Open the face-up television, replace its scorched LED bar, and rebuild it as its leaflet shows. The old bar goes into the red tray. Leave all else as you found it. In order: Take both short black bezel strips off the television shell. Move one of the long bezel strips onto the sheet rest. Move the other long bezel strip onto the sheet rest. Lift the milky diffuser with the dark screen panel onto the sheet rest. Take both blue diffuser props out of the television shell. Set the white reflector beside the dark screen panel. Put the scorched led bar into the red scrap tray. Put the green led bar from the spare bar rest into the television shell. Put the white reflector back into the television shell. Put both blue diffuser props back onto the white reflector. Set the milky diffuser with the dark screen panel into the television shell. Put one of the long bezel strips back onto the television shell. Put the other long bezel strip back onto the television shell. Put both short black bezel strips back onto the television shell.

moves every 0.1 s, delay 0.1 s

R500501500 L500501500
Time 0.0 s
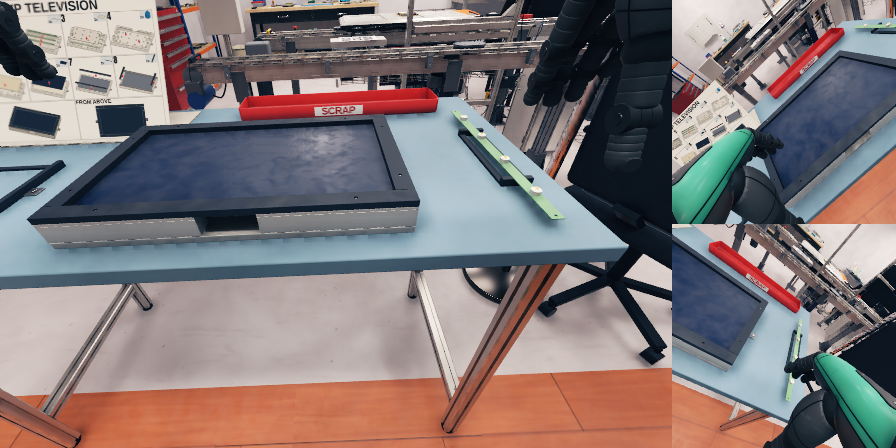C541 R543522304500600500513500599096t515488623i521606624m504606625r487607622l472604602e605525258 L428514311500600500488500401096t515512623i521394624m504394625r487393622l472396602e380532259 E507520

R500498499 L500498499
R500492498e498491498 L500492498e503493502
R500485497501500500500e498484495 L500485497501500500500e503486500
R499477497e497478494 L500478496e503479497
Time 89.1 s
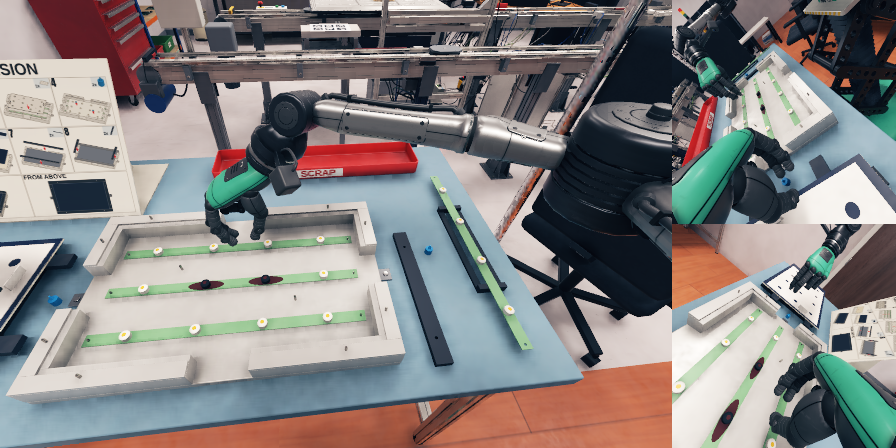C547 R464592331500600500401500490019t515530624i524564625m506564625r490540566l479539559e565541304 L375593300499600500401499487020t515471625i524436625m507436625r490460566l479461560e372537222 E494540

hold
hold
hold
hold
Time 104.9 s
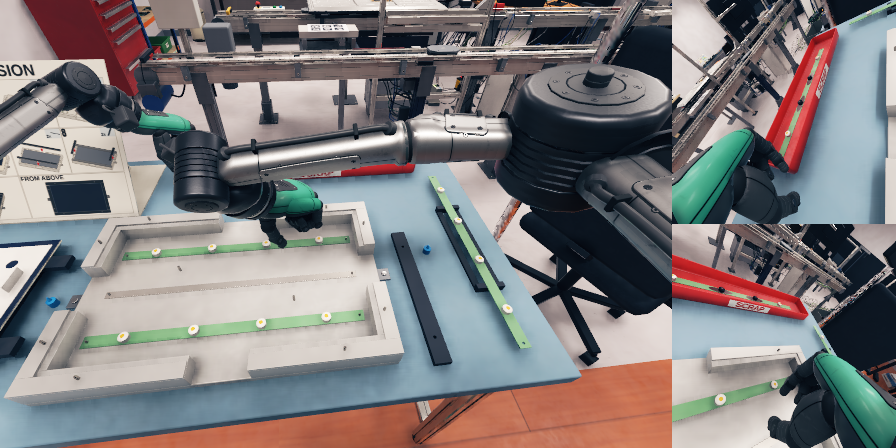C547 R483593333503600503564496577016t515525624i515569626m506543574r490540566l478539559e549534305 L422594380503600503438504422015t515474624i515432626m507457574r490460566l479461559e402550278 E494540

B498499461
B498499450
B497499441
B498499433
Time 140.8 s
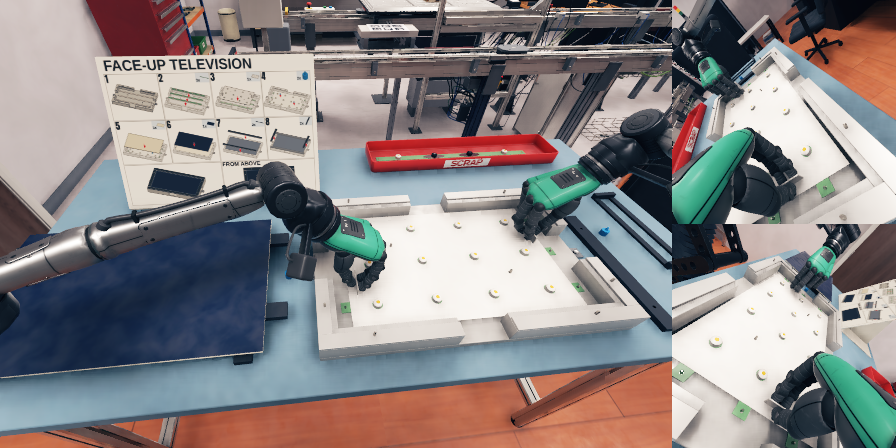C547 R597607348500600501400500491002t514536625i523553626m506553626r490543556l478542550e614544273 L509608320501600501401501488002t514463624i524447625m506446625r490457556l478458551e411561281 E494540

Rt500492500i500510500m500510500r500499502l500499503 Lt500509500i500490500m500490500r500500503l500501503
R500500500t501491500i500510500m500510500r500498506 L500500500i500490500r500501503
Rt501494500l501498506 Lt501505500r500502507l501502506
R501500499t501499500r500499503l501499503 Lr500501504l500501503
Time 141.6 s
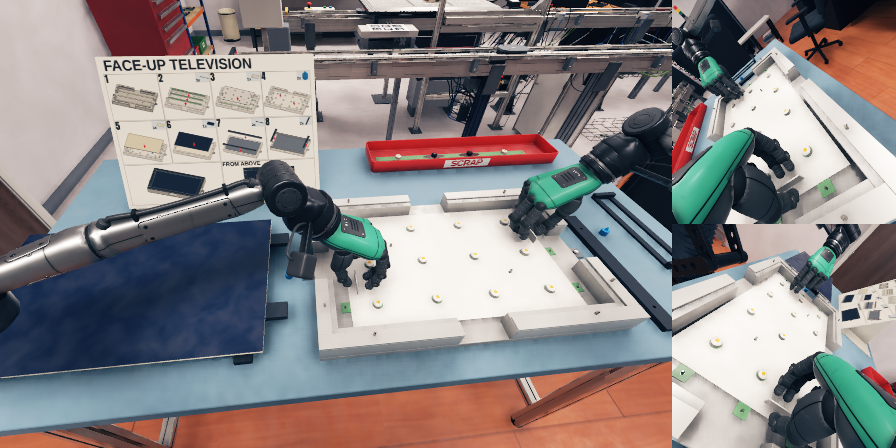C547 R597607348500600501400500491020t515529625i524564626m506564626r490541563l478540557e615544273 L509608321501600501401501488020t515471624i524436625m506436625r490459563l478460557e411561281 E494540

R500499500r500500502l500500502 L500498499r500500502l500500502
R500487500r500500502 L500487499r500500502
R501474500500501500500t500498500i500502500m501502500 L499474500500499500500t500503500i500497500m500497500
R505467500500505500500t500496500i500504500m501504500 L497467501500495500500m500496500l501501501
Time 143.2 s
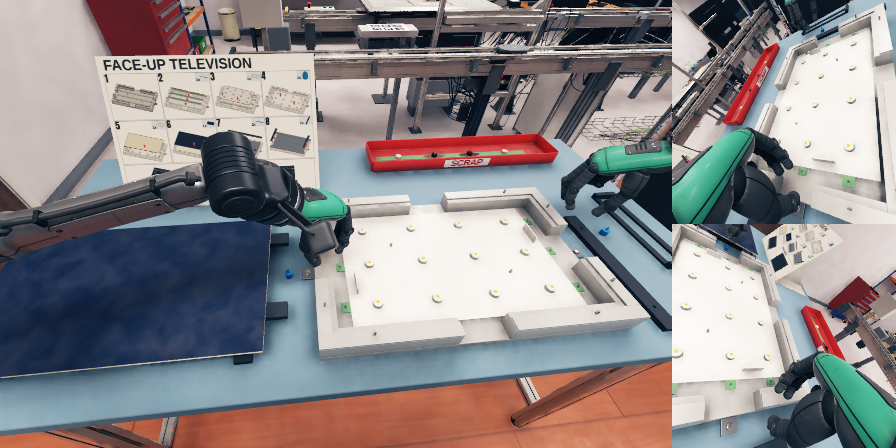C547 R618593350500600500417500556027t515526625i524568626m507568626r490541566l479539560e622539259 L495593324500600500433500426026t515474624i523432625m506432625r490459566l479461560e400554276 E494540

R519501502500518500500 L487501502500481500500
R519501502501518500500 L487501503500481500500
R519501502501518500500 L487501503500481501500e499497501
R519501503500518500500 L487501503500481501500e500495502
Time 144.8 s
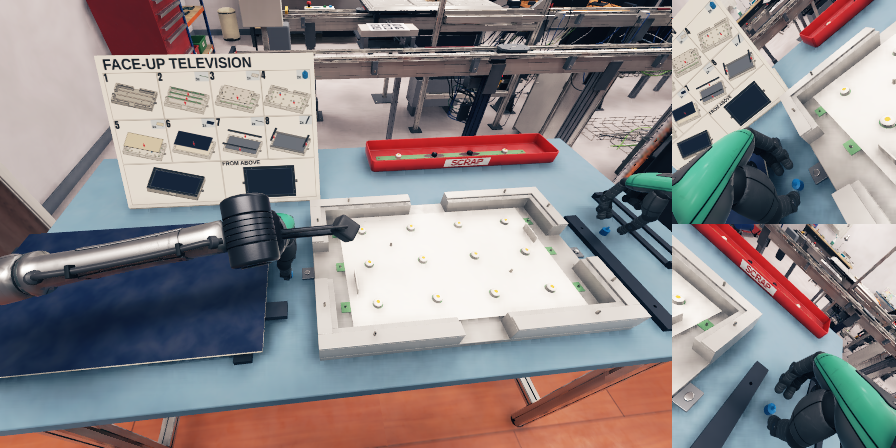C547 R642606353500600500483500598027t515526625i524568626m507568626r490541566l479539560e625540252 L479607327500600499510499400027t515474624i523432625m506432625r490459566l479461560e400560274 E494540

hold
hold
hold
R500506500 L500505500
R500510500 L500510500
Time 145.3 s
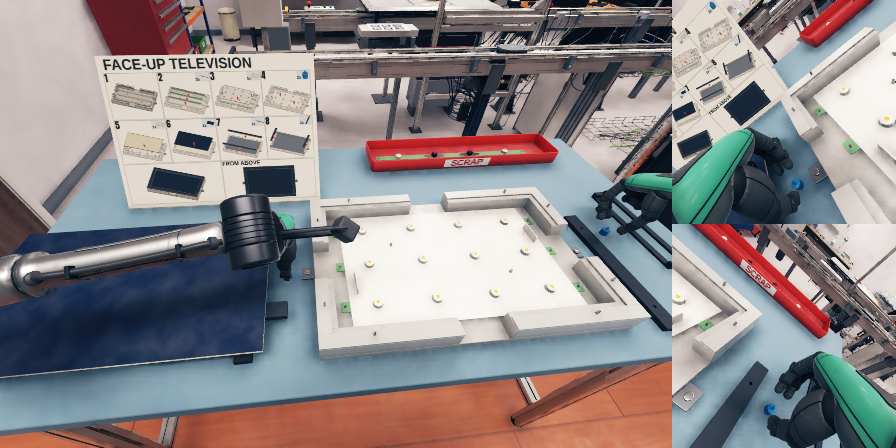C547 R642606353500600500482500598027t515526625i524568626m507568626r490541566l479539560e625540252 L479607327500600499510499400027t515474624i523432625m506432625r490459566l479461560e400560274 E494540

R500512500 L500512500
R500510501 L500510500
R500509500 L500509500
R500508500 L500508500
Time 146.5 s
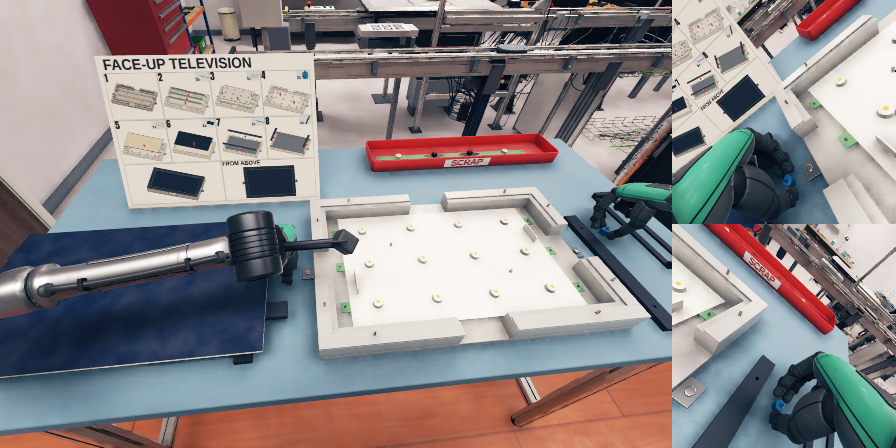C547 R642612354500600500482500598013t515533625i524561626m507561626r490541566l479539560e624541254 L479613327500600499510499400015t515468624i523438626m506438625r490459566l479461560e401562274 E494540

Rt500505500i500494500m500493500 Lt500496500i500505500m500505500
Rt500501499i500495499m499493499 Lt500496500i500506500m500505500
Rt500506498i500497499m499497498l500500499 Lt500499500i500506500m500505500
Rt501511496i499496498m499497497r500500498l500501498 Lt500497499i500502499m500501499
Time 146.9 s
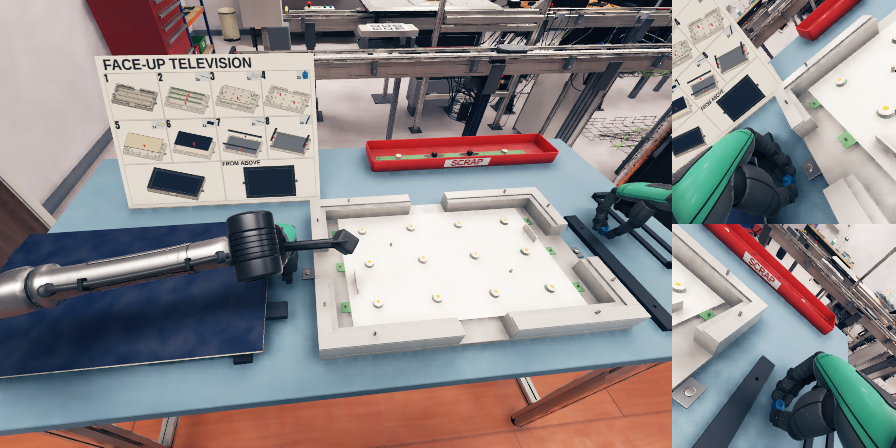C547 R642611354500600500482500598008t515533625i524556626m506556626r490541566l479539560e624541254 L479612327500600499510499400008t515465625i524443626m506442626r490459566l479461560e401562274 E494540

Rt501517495i499496498m500496497r500500497l501500497 Lt501492497i499502498m500502498r500500499l500500499
Ri498495498l501500497 Lt501486495i499503497m500503497r500500497l501500497
Rt501513496i498494498m500494497r500500497l501500497 Lt501486496i499505498m500505498
Rm499493497r500500497 Lt501488496i499506498r500500497
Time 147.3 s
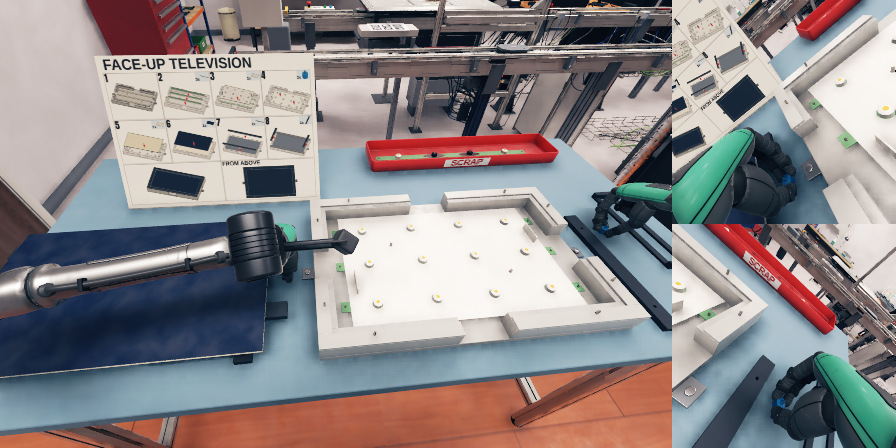C547 R642611354500600500482500598005t516537624i524557625m506558626r490540563l479539556e624541254 L479613327500600499510499400005t515463624i524443625m506442625r490459563l479461557e401562274 E494540

Rt500511496l500500498 Lr500500497l501500497
Rr500500497l500500498 Lt501490497i498507498m500507497
Lr500500497
Ri499493497r500501497l500501498 Lr500500497l500500498
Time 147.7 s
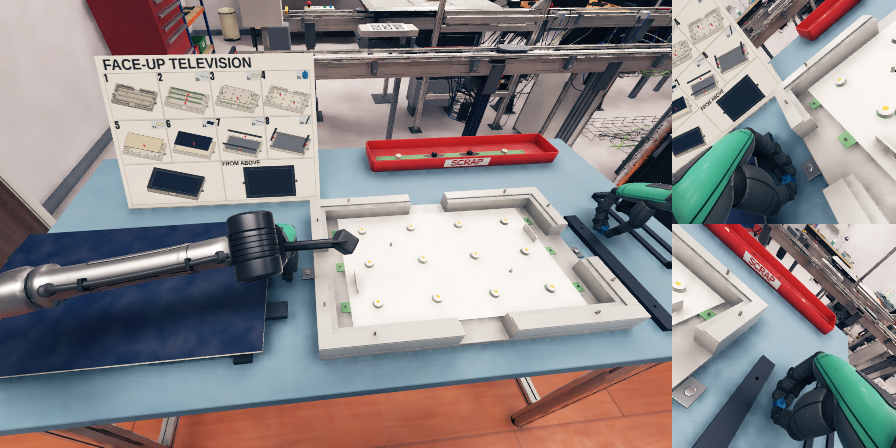C547 R642611354500600500482500598005t515537624i523557626m505557625r490540559l479539554e624541254 L479613327500600499510499400005t515463624i524443625m506442625r491460560l480461555e401562274 E494540

R500496500 L500496500
R500489500 L500489500
R497477499500499500500t500512496r500501498l500501499 L502477500500501500500t501488496i499506498m499505498r499499498l500499499
R493465496500498500500 L506465501500502500500
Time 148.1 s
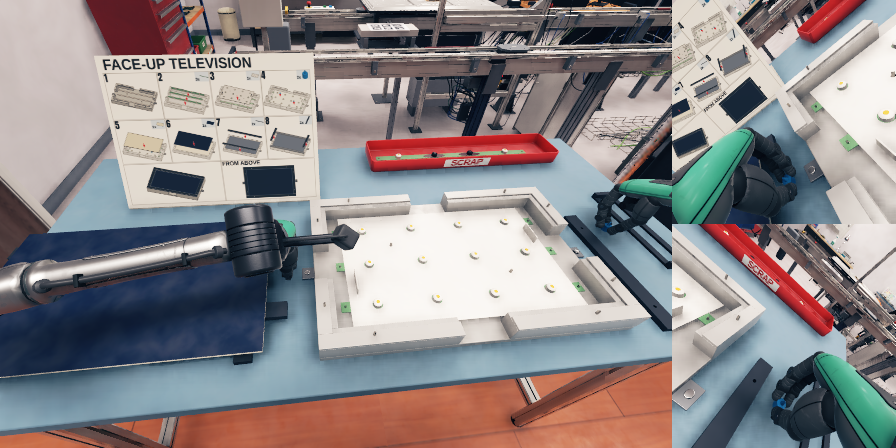C547 R642607353500600500482500598005t515537624i524556625m505557625r490541557l479540552e625540252 L479608327500600499509499400006t515463624i523443625m506442625r490460558l479461553e401561274 E494540

R480465491500496500500 L515465504500505500500e509484514
R465477483500493500500r499501499l500501499 L527477508500509500500t501489496r500499499l500499499e518487518
R453491478500490500500 L537490511500511500500e525493519
R448498477500489501500 L541497512500512500500
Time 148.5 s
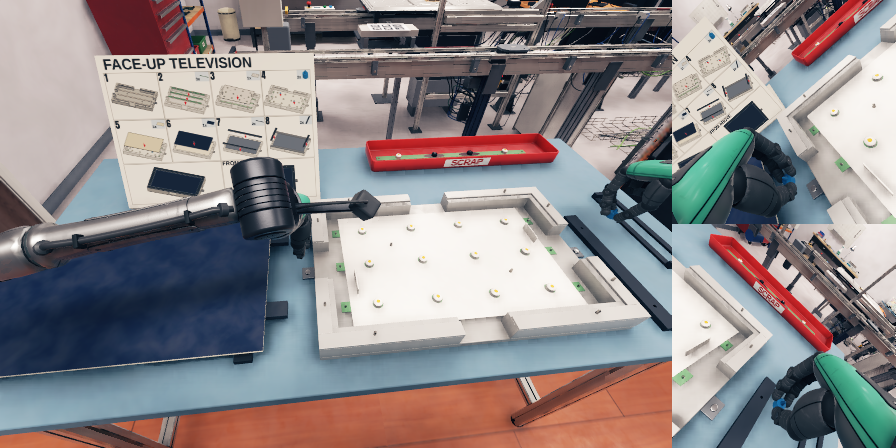C547 R631596349501600500475500597005t515537624i524556625m505557625r490542556l478541551e627537246 L487597329500600499500499400005t515463624i524443625m505442625r490459557l479459552e404556279 E494540

R447501476499489501500 L541500512500513500500m500506497r500499499l500499499
R446502475499489501500 L540502512500513500500
R446501475500489500500 L540502513500513499500
R446501476500489501500 L541501512501513499500e529496512
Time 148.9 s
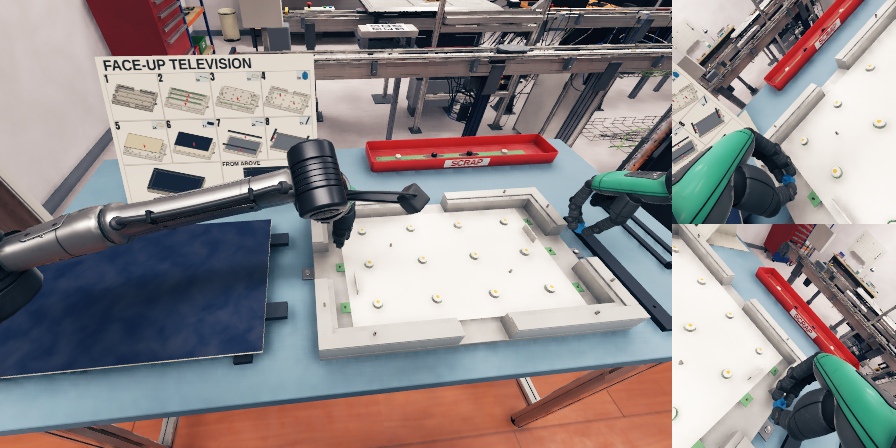C547 R607596338501600501459500591005t515537624i524556625m505557625r490542556l478542551e628533235 L506597335499600499480498402005t515463624i524443625m505443625r490458556l478458551e420557287 E494540

R447502476499489501500 L541501512501513499500e530495511
R447502476499489501500 L541501512501513499500e531495510
R454507478500491500500 L535507511500511499500
R466516484500493501500 L526515508501508500500
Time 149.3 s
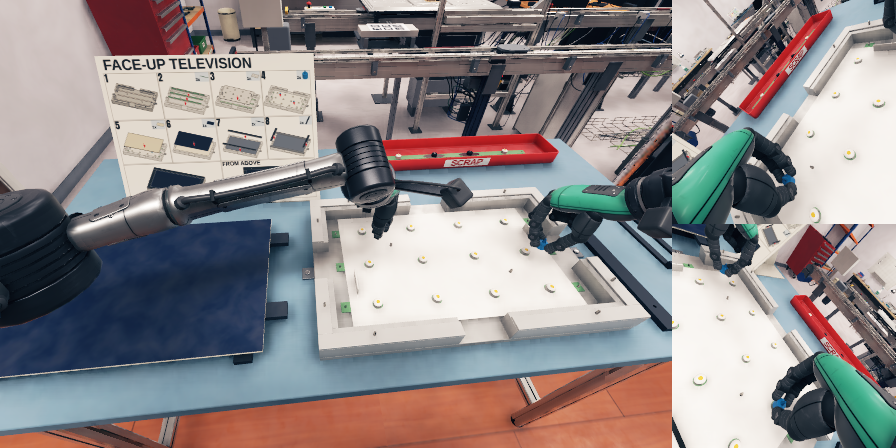C547 R587596330501600501447500585005t515537624i524556625m505557625r490542556l478542551e628532232 L521597340500600499465499407005t515463624i524443625m505443625r490458556l478458551e430555290 E494540

R480522491499496501500 L515521504501505500500
R491521496 L506521502
R498515499500499500500 L501516501
hold
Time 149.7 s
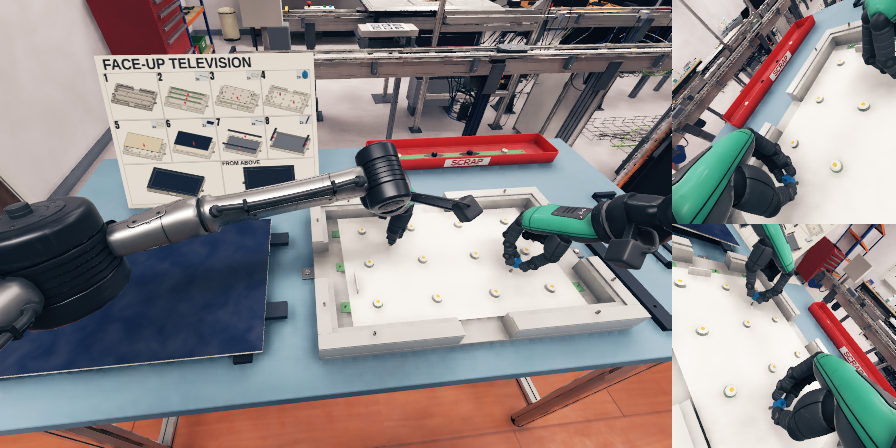C547 R580604326500600500443500582005t515537624i524556625m505557625r490542556l478542551e628533234 L526605341499600499459499409005t515463624i524443625m505443625r490458556l478458551e436558290 E494540

R500502500
L499501499500500499500
hold
L500501500
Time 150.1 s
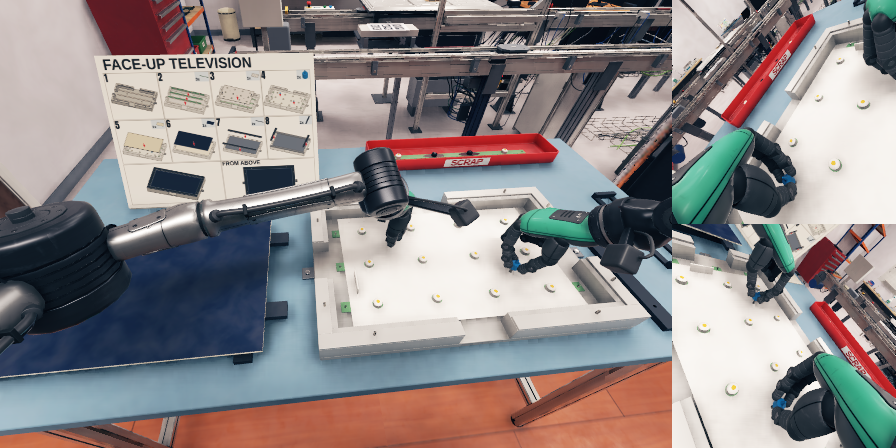C547 R580604326500600500442500582005t515537624i524556625m505557625r490542556l478542551e628533234 L526605341500600500459500409005t515463624i524443625m505443625r490458556l478458551e436558290 E494540

hold
R500502500 L500503501
R500503500 L500504501
R500504500 L500504500t500489497r500499500
R499504500 L500504499
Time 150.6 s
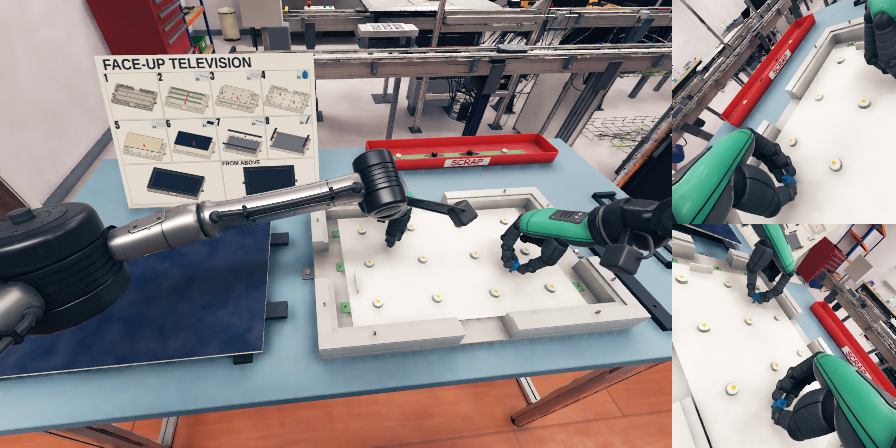C547 R580605326500600500442500582005t515537624i524556625m505557625r490542556l478542551e628533234 L526606342500600500459500409005t515463624i524443625m505443625r490458556l478458551e436559290 E494540

R499504499 L500504500
R500504499 L500503500
hold
R500501500
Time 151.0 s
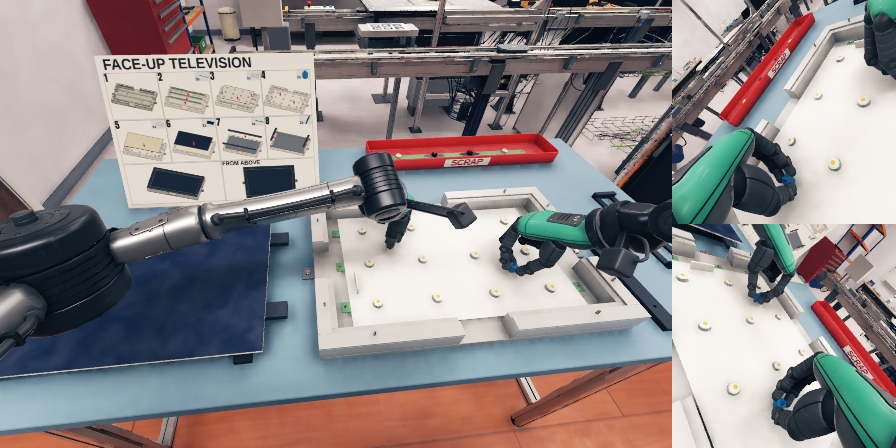C547 R580606326500600500442500582005t515537624i524556625m505557625r490542556l478542551e628533234 L526607342500600500459500409005t515463624i524443625m505443625r490457556l478458551e436559290 E494540

hold
hold
R500503500 L500503500
R500505500 L500505500
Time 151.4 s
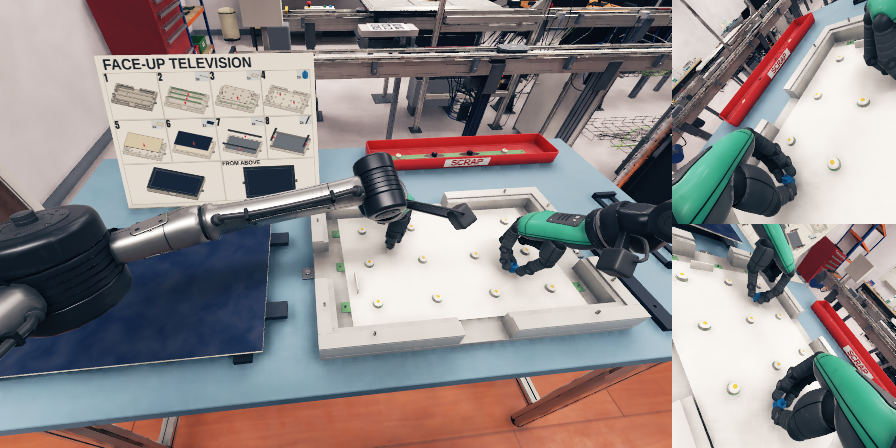C547 R580606326500600500442500582005t515537624i524556625m505557625r490542556l478542551e628533234 L526607342500600500459500409005t515463624i524443625m505443625r490457556l478458551e436559290 E494540

R500506500 L500506500
R500505500 L500505500
L500504500
R500503500
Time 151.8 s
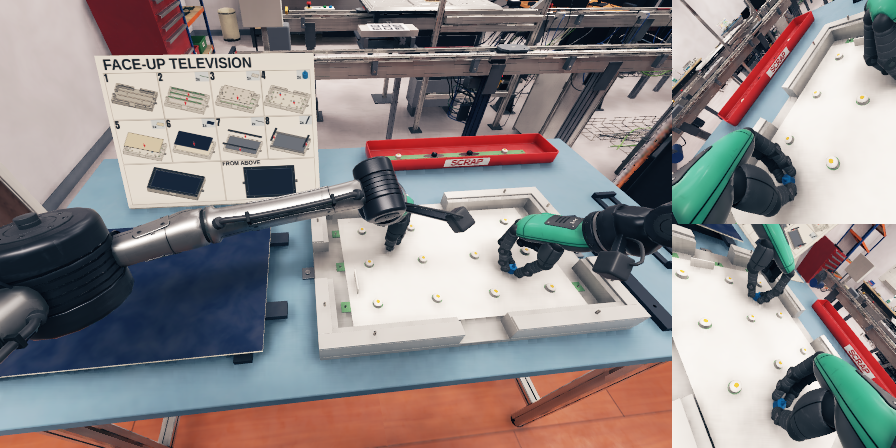C547 R580608326500600500442500582005t515537624i524556625m505557625r490542556l478542551e628533235 L526608342500600500459500409005t515463624i524444625m505443625r490457556l478458551e436560290 E494540

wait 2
R500501500t501509497i499495499m500495498 L500502500t500492497i499505498m500504498
Rt500503499i500498499m500498499 L500500500t500497499i500502499m500501499
R500500500t500499500i500501500m500501500 Lt500501500i500499500m500499500
Rt500499500 L500500500t500501500i500498500m500499500
R500500500t500499500i500502500m500502500 Lt500502500i500498500m500498500
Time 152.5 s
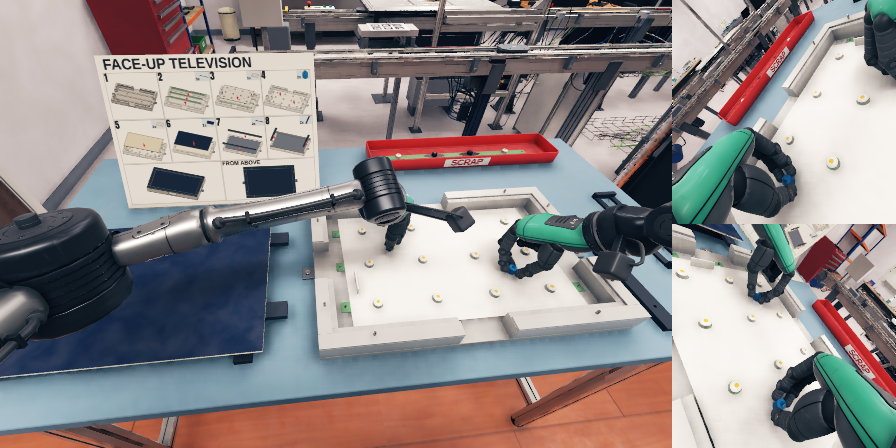C547 R580607326500600500442500582008t515535624i524557625m505558626r490542556l478542551e628533235 L526608342500600500459500409008t515465624i524443625m505441625r490457556l478458551e436560290 E494540

Rt500498500i500502500m500502500 Lt500502500i500498500m500498500
Rt500494500i500506500m500506500r500499501l500499501 L500500500t500506500i500494500m500494500r500501501l500501501
R500500500t500492500i500510500m500509500r501497503 Lt500508500i500491500m500491500r500500503
Ri500508500r500498506l501498505 L500500500m501494500r500501504l501502505
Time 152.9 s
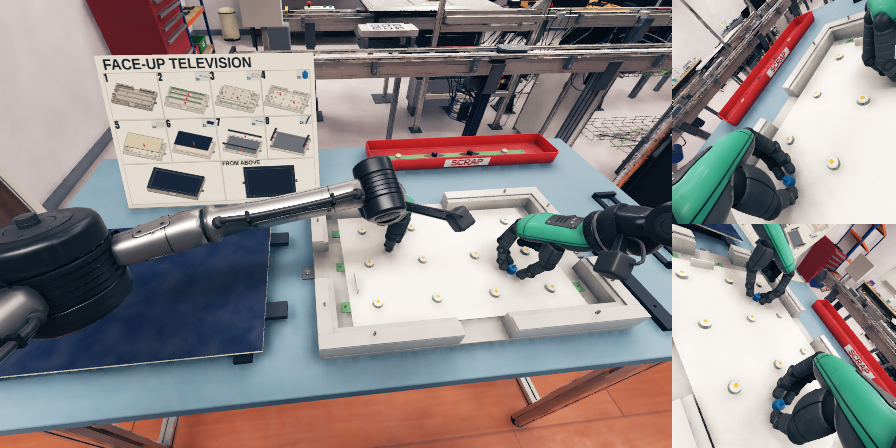C547 R580607326500600500442500582015t515531624i524561625m505562626r490542556l478541551e628533235 L526608342500600500459500409016t515468624i524438625m505437625r490457556l478459551e436560290 E494540

R500500500m501504500r500499505l501499503 L500499500r500503504l501501504
R500496500l501499506 L500496500r500502506l501502504
R500491500r500500502 L500491499l501502503
R499482499r500500502l500499504e500500494 L500482499m500499500r500500504
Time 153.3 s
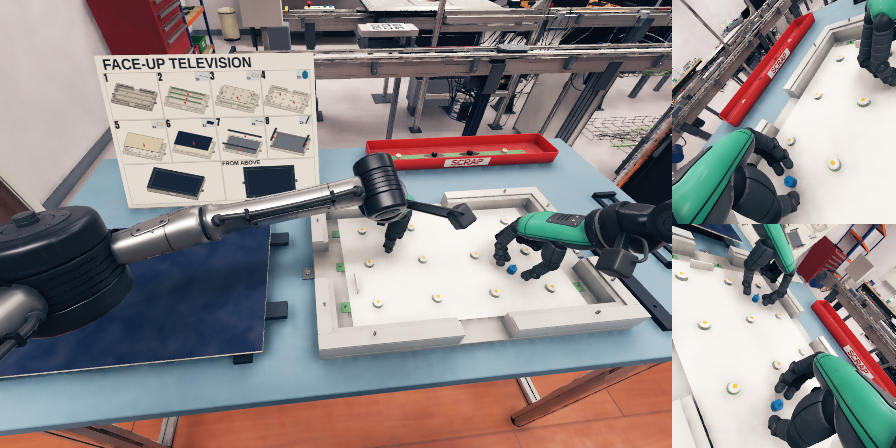C547 R580606326500600500442500582027t515526624i524567625m506568626r490540562l478540556e628533234 L526607342500600500459500409026t515474624i524432625m506433625r490460562l479461556e436559290 E494540

R499474499r500500502l500500502e500500492 L500475500l500500502
R500471500r500500502e500500493 L500472500r500500502
R500474500r500500502 L500474500
R500485500r500500502 L500484500l500499501
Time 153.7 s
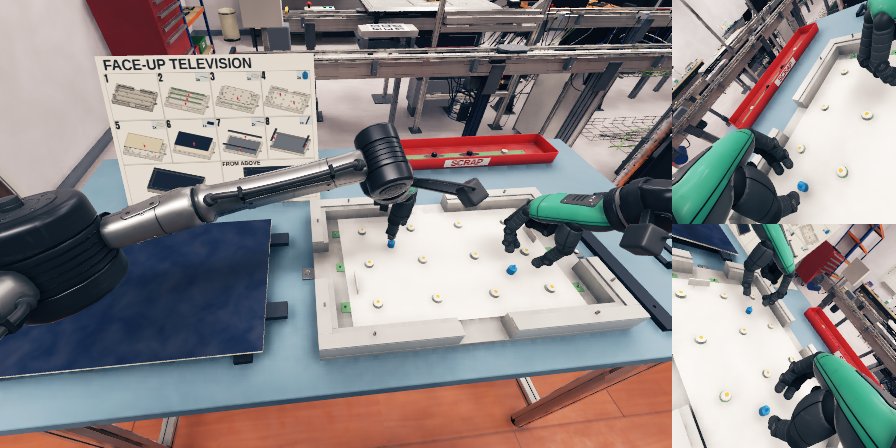C547 R580594326500600501442500582027t515526624i524568625m506568626r490540565l478539559e628533231 L526595342500600500459500409027t515474624i524432625m506432625r490460566l479462558e436554291 E494540

R500495500
hold
hold
hold
hold
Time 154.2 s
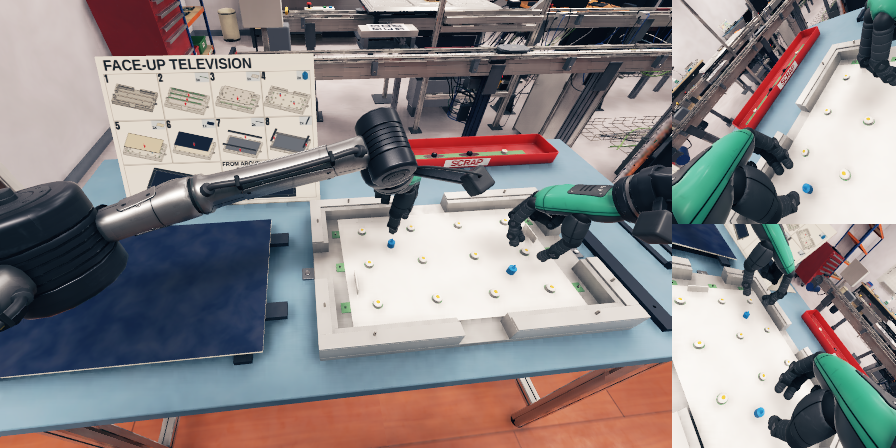C547 R580592326500600500442500582027t515526624i524568625m506568626r490540566l478539559e628533231 L526593342500600500459500409027t515474624i524432625m506432625r490460566l479461559e436554291 E494540

Lt501502500i500498500m500501500
Lt500509501i498489502m499508496
Lt500523502i497475502m499519479
Lt500531500i495469499m499524459
Lt500530497i493474496m500515458
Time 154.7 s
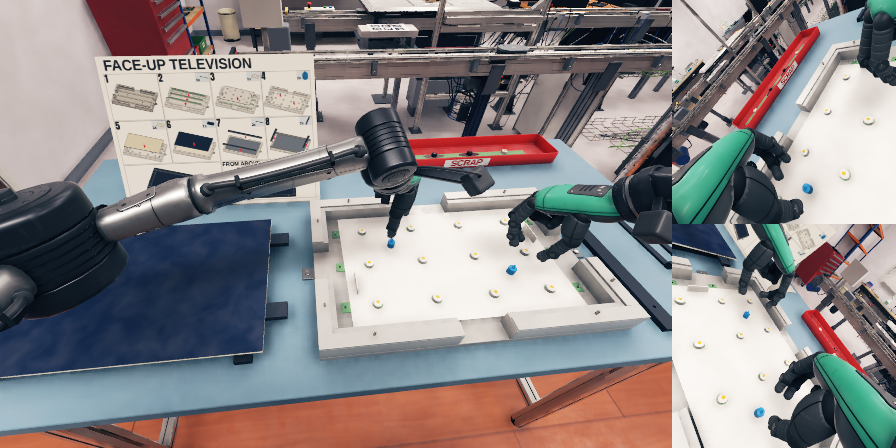C547 R580593326500600500442500582027t515526624i524568625m506568626r490540566l478539559e628533231 L526593342500600500459500409049t515494627i521409628m505451604r490460566l479461559e436554291 E494540

Li495485496m500504473
Li496493498m501500488
Lm501501495
Li499500500
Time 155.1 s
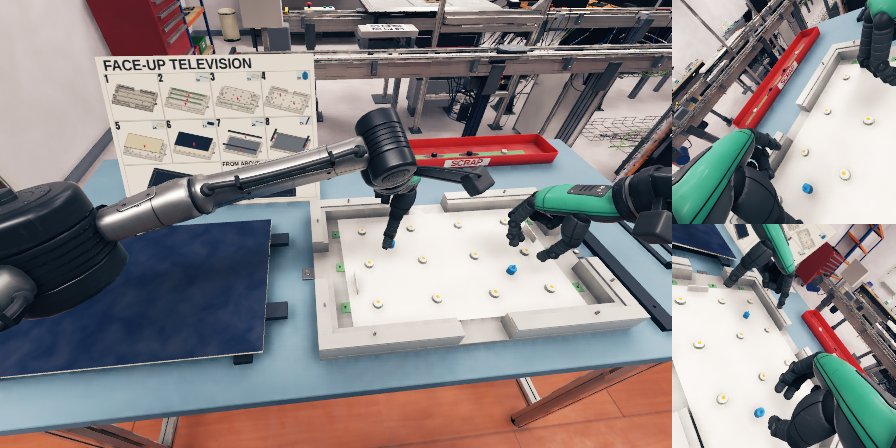C547 R580593326500600500442500582027t515526624i524568625m506568626r490540566l478539559e628533231 L526593342500600500459500409072t515512623i516394624m506456576r490460566l479461559e436554291 E494540

hold
Rt500499500i499502501m500500499
Rt500491502i498512503m499492494
Rt500478502i497525502m499481478
Rt501468499i494531498m499479463
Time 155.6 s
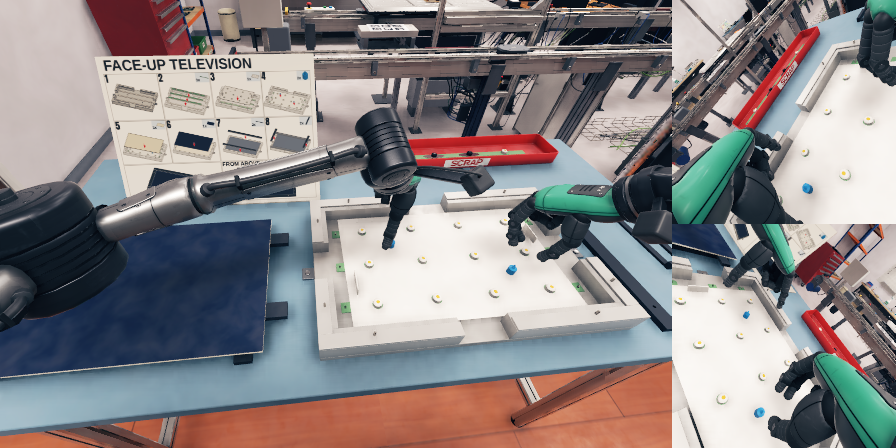C547 R580593326500600500442500582029t514524625i523571627m506566624r490540566l478539559e628533231 L526593342500600500459500409072t515512623i515395624m507457574r490460566l479461559e436554291 E494540

Rt501470497i493526496m499487460
Ri497516496m500493474
Ri497506498m501498489
Rm501499494
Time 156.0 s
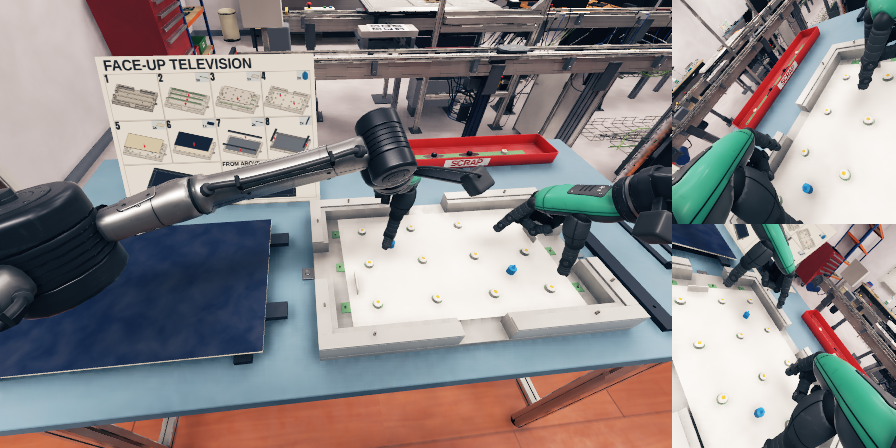C547 R580592326500600500442500582070t515490624i517605624m505545581r490540566l478539559e628533231 L526593342500600500459500409072t515512623i515395624m507457574r490460566l479461559e436554291 E494540

hold
Ri499503499
hold
hold
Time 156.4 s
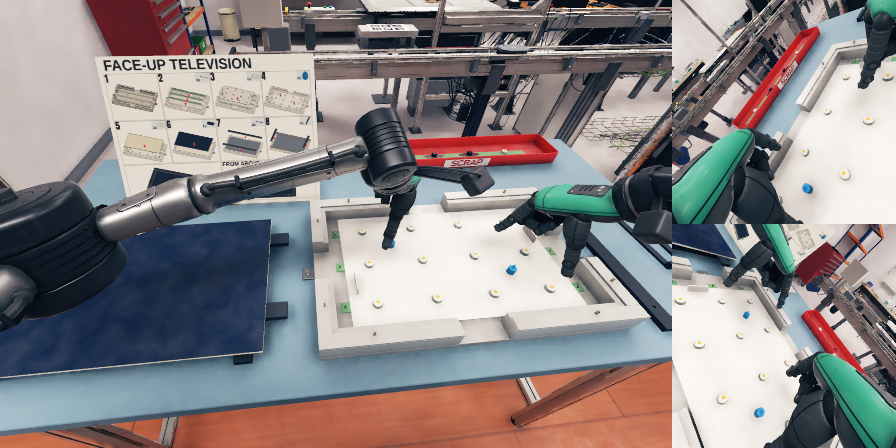C547 R580593326500600500442500582071t515488623i515603625m506544575r490540566l478539559e628533231 L526593342500600500459500409072t515512623i515395624m507457574r490460566l479461559e436554291 E494540

hold
hold
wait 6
R491501500500501501500t500509501i500495501 L485501497500498498500t501489502i500510502
R482501499499502503500t500515502i500490502 L470501495500497497500t501484502i500516502e468501494
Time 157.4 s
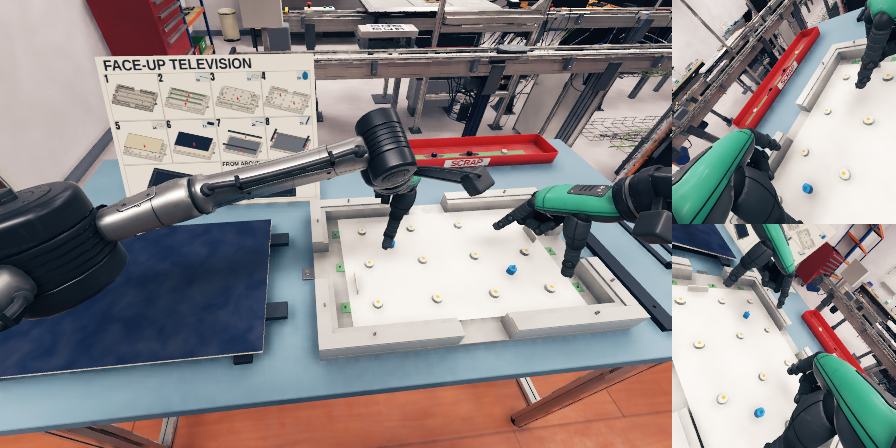C547 R579593326500600500443500582070t515489623i515604624m506544575r490540566l478539559e627533231 L524593341501600500460500408069t515511623i515396624m507457574r490460566l479461559e434554291 E494540

R473501499498504504500t500515501i500489501 L455501493500496496500t500484501i500516501e455502489
R470501499498504504500t500512500i500487500 L448501491499496495500t500488500i500512500e449502484
R468501499498504505500t500510500i500489500 L445501490499496495500t500489500i500511500
R468501499499505505500t500512500i500488500 L445501490499495495500t500487500i500512500
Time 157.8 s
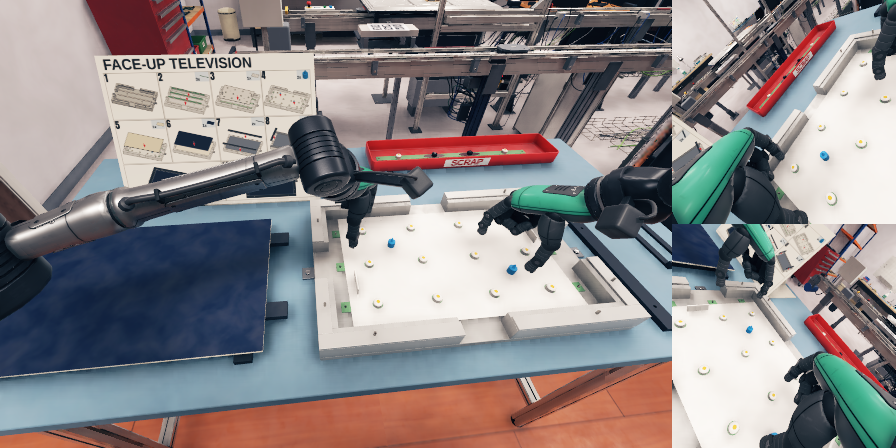C547 R567592326493600498447499585045t515507624i515588625m506544575r490540566l478539559e628534236 L505593338508600500465502406041t515493624i515415626m507457574r490460566l479461559e413555284 E494540

R468501499499505505500t500514500i500487500 L445501490498495495500t500487500i500512500
R468501499498505505500i500488500 L445502490498495495500t500490500i500512500
R467501499498504505500t500509500i500488500 L444502490499496495500t500491500i500512500e455493461
R467501499498504505500t500508500i500488500 L444502490499496495500t500491500i500508500e458489458
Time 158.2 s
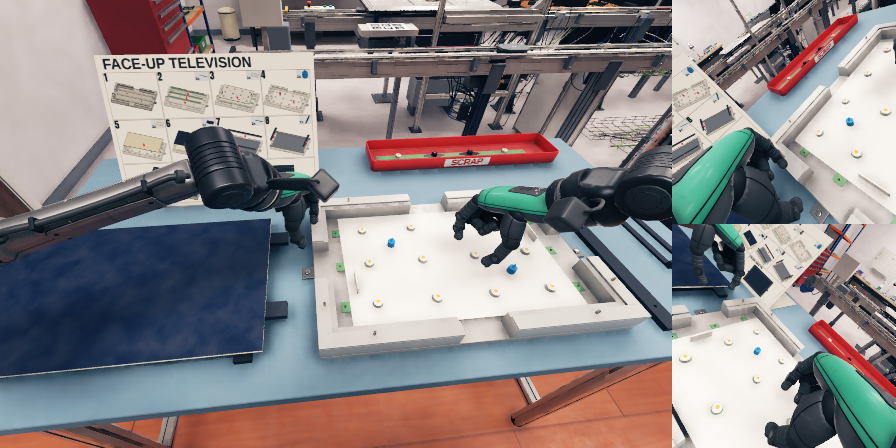C547 R553592326486599496454497588024t515520625i515574625m506544575r490540566l478539559e627536243 L482593334515599500472504404020t515479625i515430626m507457574r490460566l479461559e393556270 E494540

R467501499498505505500t500509500i500489500 L444502490498495496500t500491500i500506500
R468501499498505505500t500505500i500495500 L445502490498495495500t500498499i500504499
R468501499499504505500t500504500i500496500 L445501490499496495500t500494498i501510498m500500498r500500498l500500499
R468501499499504505500t500502499i500497499 L445501490499496495500t499500500i500501500m500499500r499500500l500500501
